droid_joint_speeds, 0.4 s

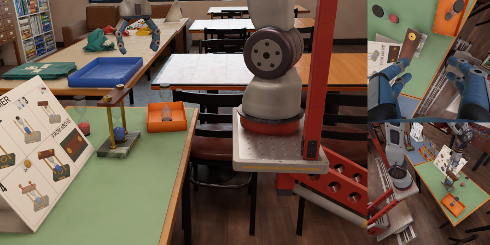R joints 23 8 118 0 54 133, 652 -166 1117, 1 0 -100, -91 -40 -1, 79, tips 19 -47 146, 18 47 147, -18 47 147, -18 -47 146. Torso joints 460. Base. Camera 369 939 1337, 12 -91 -39, -99 -12 -3

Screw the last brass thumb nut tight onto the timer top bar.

[0.00, -0.04, 0.04, 0.00, 0.00, 0.00, 0.37, 0.000, 0.000, 0.000, 0.000, 0.000, 0.000, 0.000, 0.000, 0.000, 0.000, 0.000, 0.000, 0.000, 0.000, 0.000, 0.000]
